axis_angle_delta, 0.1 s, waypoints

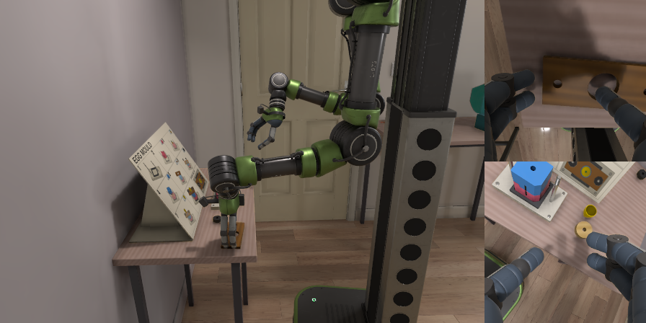R 394 -149 993, 56 15 -82, 64 -70 31, 42, tips 0 -30 145, 12 29 147, -12 29 147. L 424 254 829, 0 0 -100, 6 -100 0, 60, tips 0 39 146, 12 -38 147, -12 -38 147. Camera 243 1057 1362, 16 -92 -35, -99 -16 -4

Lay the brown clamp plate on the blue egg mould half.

right position: 0.0 0.0 0.0; rotation: -0.75 -0.29 0.59 0.3; gripper: 4.3; thumb: 0.0 0.0 0.0; index: 0.0 0.1 0.0; middle: 0.0 0.1 0.0
left position: 0.0 0.0 -1.0; rotation: 0.93 -0.36 -0.06 0.1; gripper: 5.0; thumb: 0.0 -0.5 0.0; index: 0.0 0.4 0.0; middle: 0.0 0.4 0.0
